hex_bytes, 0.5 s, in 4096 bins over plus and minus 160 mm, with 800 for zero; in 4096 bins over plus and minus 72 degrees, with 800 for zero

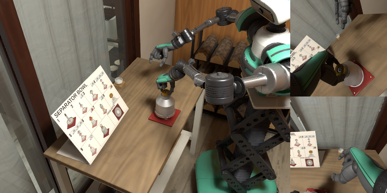R 48 811 1298, -39 77 -50, -78 0 62, 34, tips 16 13 124, 16 80 126, 6 43 74, -10 40 66, -21 39 59. L 94 874 1122, 0 100 -1, 78 -1 -63, 19, tips 16 -23 124, 14 -70 125, 7 -43 65, -10 -40 58, -21 -40 52. Base. Camera 1846, -1 63 78, 100 2 0

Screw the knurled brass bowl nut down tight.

800800800800800800A5F8008008008008008008008008008008008008008008007FA80780B7FC7F0C24F237F27F78058008008007FF7F37ED7F97E87E77F67E47E5800800800
